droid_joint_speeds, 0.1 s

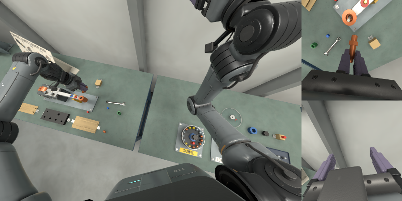R joints 44 5 -5 136 8 -97 -1, 538 -240 669, 99 0 -14, 0 -100 0, 94. L joints 80 43 -86 61 -79 2 29, 593 366 202, 4 -14 -99, 98 21 1, 15. Torso joints 581. Base. Camera 211 -11 825, 30 -7 -95, -21 -98 0

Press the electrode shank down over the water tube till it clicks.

[0.00, 0.00, 0.00, 0.00, 0.00, 0.00, 0.01, 0.00, -0.50, 0.92, 0.67, 0.89, 0.61, 0.30, 0.88, 1.00, 0.001, 0.000, 0.000, 0.00]
